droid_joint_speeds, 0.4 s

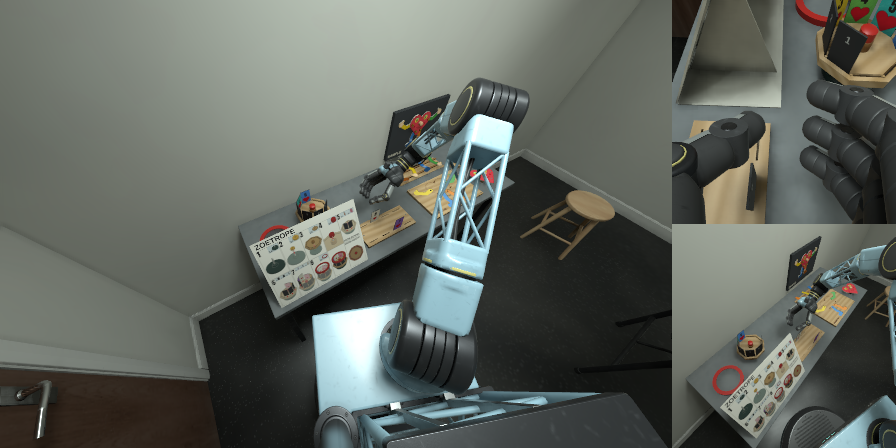R joints 28 55 12 86 30 80 -56, 685 -58 178, -30 75 -59, 93 37 0, 29, tips 0 -27 176, 30 26 178, 0 25 178, -30 26 178. Torso joints 555. Camera 13 193 918, 59 -8 -81, -14 -99 0

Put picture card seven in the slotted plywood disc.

[0.24, 0.06, -0.09, 0.02, -0.16, 0.07, -0.24, 0.81, 0.000, 0.000, 0.000, 0.000, 0.000, 0.000, 0.000, 0.000, 0.000, 0.000, 0.000, 0.000, 0.000]
